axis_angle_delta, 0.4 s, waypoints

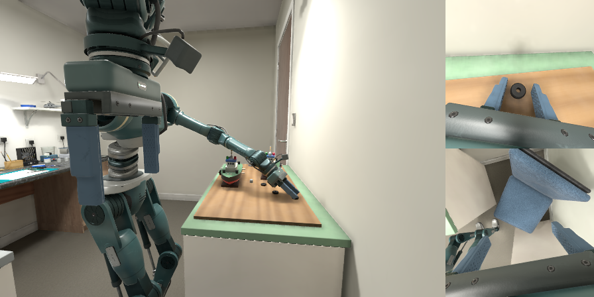R 355 -580 264, 0 0 -100, 0 -100 0, 110. L 695 32 34, 72 -27 -64, -36 -93 0, 43. Base. Camera 502 -806 330, -13 98 -13, 99 13 0

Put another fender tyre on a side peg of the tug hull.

right position: 0.0 0.0 0.0
left position: 0.1 0.0 -0.4; rotation: -0.54 0.84 0.05 0.4; gripper: 0.3
